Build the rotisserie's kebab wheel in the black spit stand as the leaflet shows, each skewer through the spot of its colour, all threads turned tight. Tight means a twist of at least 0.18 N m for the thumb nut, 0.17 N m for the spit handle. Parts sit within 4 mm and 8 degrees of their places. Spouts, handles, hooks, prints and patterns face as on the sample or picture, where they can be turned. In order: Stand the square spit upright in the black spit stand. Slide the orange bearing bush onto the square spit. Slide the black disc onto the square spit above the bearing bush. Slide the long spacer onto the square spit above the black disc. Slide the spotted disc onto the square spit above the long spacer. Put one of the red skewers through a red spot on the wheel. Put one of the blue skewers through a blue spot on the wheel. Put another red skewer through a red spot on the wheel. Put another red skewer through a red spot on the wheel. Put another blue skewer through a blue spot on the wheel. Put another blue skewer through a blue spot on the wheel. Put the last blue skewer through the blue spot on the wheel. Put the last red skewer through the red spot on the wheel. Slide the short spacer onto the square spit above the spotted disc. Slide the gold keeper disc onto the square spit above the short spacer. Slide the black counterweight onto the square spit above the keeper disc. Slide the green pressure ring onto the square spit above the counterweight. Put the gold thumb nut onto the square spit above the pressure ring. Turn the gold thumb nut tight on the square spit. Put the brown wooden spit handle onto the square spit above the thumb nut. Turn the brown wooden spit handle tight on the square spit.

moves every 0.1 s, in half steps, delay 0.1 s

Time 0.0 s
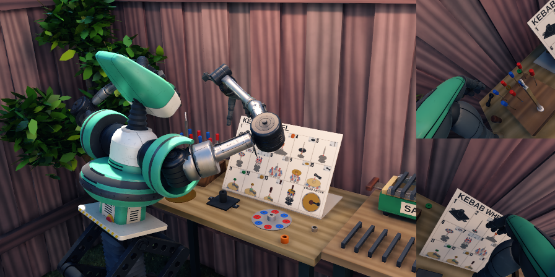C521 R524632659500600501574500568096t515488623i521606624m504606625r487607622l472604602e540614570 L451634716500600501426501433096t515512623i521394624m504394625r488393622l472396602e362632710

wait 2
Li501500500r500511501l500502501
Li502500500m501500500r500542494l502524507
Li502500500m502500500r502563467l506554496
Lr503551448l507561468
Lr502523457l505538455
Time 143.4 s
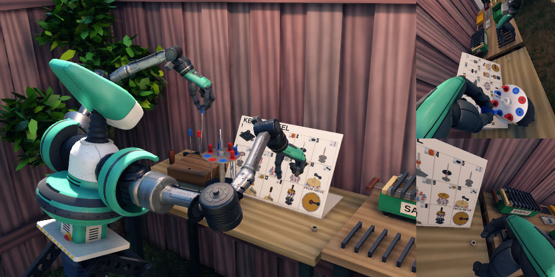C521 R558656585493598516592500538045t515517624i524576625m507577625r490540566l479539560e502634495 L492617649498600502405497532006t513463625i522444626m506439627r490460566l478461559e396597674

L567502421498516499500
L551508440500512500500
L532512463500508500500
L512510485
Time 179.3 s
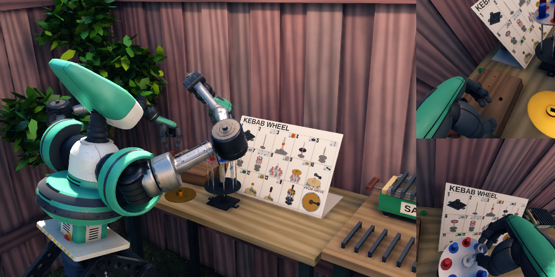C521 R504633648495598518594498534015t515531624i524561625m506560625r490543556l478542551e510613553 L452673701507598484408500462028t515475624i523432625m506432625r490460566l478461559e342627687

R500550500
R501540498
R498528499m500496499
R498518499
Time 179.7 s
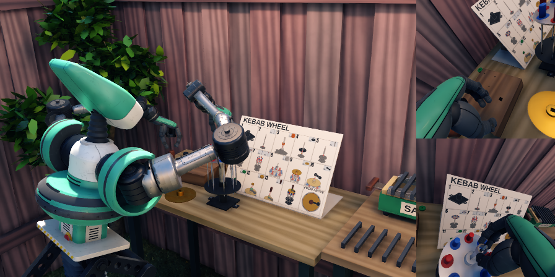C521 R505643648496598518594498534015t515531624i524561625m506560625r490543556l478542551e512616552 L452673701507598484408500462028t515475624i523432625m506432625r490460566l478461559e342627687

R500508500
Rt501508498m500497499
Rt501507499i499495499
hold
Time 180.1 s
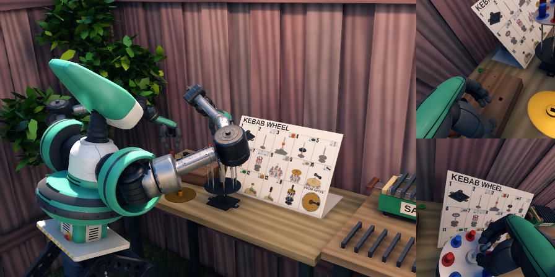C521 R505644648496598518594498534015t515531624i524561625m506560625r490543556l478542551e512617552 L452673701507598484408500462028t515475624i523432625m506432625r490460566l478461559e342627687

R500504500t501507498i499496499
R500528500
R499554497
R499554497 L500500500
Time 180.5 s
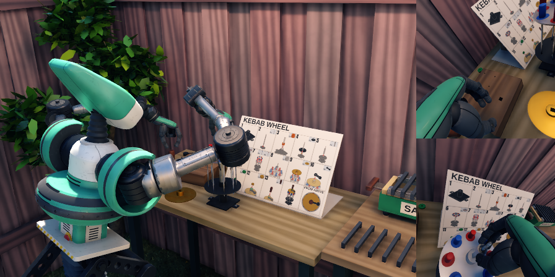C521 R505648648496598518594498534015t515531624i524561625m506560625r490543556l478542551e513619552 L452673701507598484408500462028t515475624i523432625m506432625r490460566l478461559e342627687

R500540500
R499518502
hold
hold
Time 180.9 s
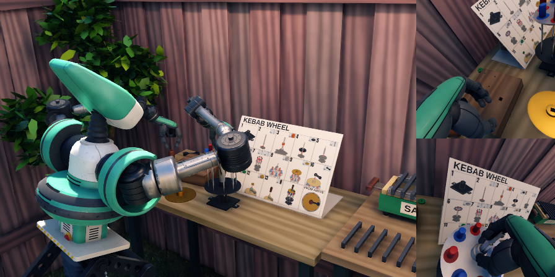C521 R505655648496598518594498534015t515531624i524561625m506560625r490543556l478542551e513621552 L452673701507598484408500462028t515475624i523432625m506432625r490460566l478461559e342627687

R501502498
Rt500506499i499496499m500498500 L501502496t500503500i500497500m500497500
R500500500t500502500i500499500m500499500 L506518479500502500500t500508500i500491500m500491500
Rt500499500i500501500m500501500 L510536457502502501500t500510500i500490500m500489500
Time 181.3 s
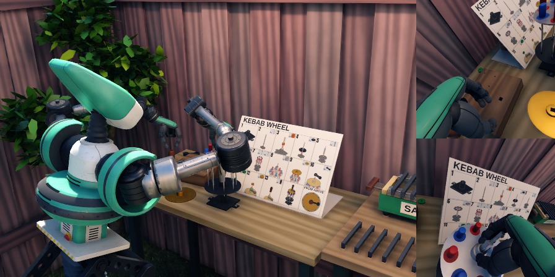C521 R505655648496598518594498534016t515531624i524562625m506560625r490543556l478542551e513621551 L452674701507598484408500462031t515476624i523430625m506431625r490460566l478461559e342627687

R500500500t500499500i500501500m500501500 L516556436502502501500
R500496500t500498500i500502500m500502500 L520568422502504501500e518498509
R501476498t500498500i500503500m500503500 L522576414502504501500
R504454495t500495500i500506500m500508500r500499501l500499501 L522574414503504499500
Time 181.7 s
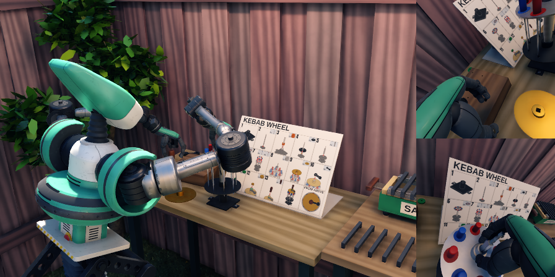C521 R505655648496598517594498534019t515529624i524564626m506562626r490543556l478542551e513621552 L455686687506599485407500464049t515485624i523422625m506421625r490460566l478461559e346628689

R517448479t500494500i500507500m500509500r500499502 L521574414503504499500
R534460457r500498506l501498505 L519570417
R556482434499498502500r500499504l501499503 L515560439502502501500
R570498420r500499506l501499506 L509546467
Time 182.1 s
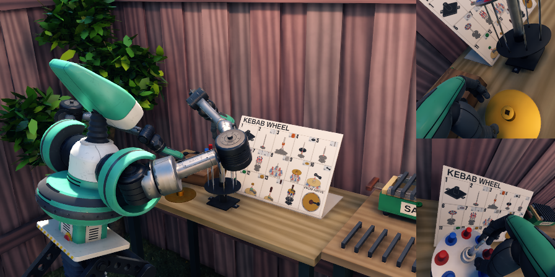C521 R509646642496598518594498535033t515523624i524571626m506571626r490541560l478540554e514620543 L459701670505599486406500466049t515485624i524421625m506421625r490460566l478461559e356630691

R574512413r500499505 L503526486
R572514414500498500500l500499504e496522400
R570516413r500500502 L499500502
R572516414497498501500r500500501
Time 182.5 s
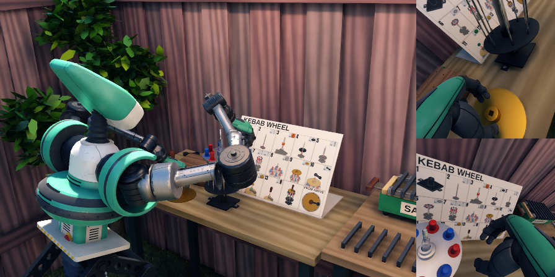C521 R525648624495598518593498536034t515522624i524571626m506571626r490540565l479539559e514625522 L460706667505599486406500467049t515485624i523421625m506421625r490460566l478461559e358632692

R572518414
R574516415
R572516414500498500500
R572516414
